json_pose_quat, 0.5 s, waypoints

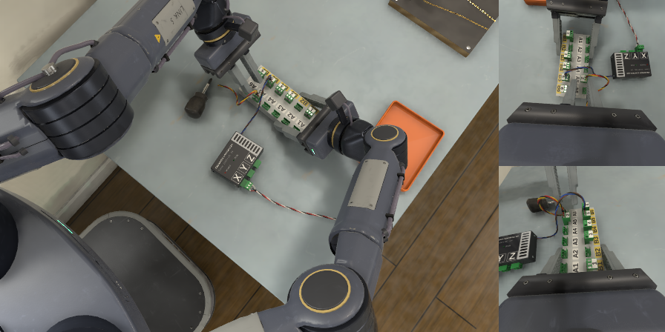R 628 -72 18, -4 80 -59, 100 5 0, 70. L 602 20 64, 3 -58 -82, -100 -6 0, 19. Camera 339 -221 863, 17 16 -97, 69 -72 0
{"right": {"position": [0.628, -0.072, 0.018], "rotation": [0.327, -0.614, -0.648, -0.311], "gripper": 0.070}, "left": {"position": [0.602, 0.020, 0.064], "rotation": [0.207, 0.693, -0.655, 0.220], "gripper": 0.019}}

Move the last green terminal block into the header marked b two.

{"right": {"position": [0.627, -0.072, 0.011], "rotation": [0.320, -0.617, -0.650, -0.306], "gripper": 0.060}, "left": {"position": [0.600, -0.002, 0.051], "rotation": [0.208, 0.692, -0.655, 0.219]}}
